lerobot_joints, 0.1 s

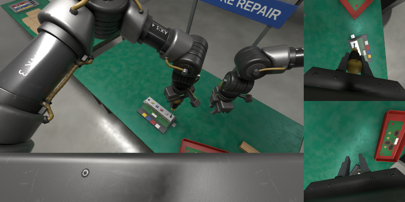R joints 94 45 -118 126 -68 -12 78, 397 -299 963, 0 0 -100, -100 0 0, 26. L joints 104 -20 -117 91 -58 13 -141, 404 -108 1007, 0 0 -100, -30 95 0, 31. Torso joints 849. Base. Head 0 60. Camera 117 0 1527, 50 0 -87, 0 -100 0
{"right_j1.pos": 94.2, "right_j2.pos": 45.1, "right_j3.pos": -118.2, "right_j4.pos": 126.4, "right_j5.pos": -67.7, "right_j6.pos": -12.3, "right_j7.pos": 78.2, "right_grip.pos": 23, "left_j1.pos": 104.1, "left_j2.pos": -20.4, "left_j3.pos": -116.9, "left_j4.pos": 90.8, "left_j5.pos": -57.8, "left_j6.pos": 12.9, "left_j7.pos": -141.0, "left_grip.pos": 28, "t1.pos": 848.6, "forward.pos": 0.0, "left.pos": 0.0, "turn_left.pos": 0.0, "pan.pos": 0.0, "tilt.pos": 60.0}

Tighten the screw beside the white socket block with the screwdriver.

{"right_j1.pos": 94.2, "right_j2.pos": 45.2, "right_j3.pos": -118.2, "right_j4.pos": 126.3, "right_j5.pos": -67.7, "right_j6.pos": -12.2, "right_j7.pos": 78.1, "right_grip.pos": 23, "left_j1.pos": 105.3, "left_j2.pos": -21.0, "left_j3.pos": -118.6, "left_j4.pos": 91.4, "left_j5.pos": -55.6, "left_j6.pos": 13.5, "left_j7.pos": -151.5, "left_grip.pos": 0, "t1.pos": 848.2, "forward.pos": 0.0, "left.pos": 0.0, "turn_left.pos": 0.0, "pan.pos": 0.0, "tilt.pos": 60.0}
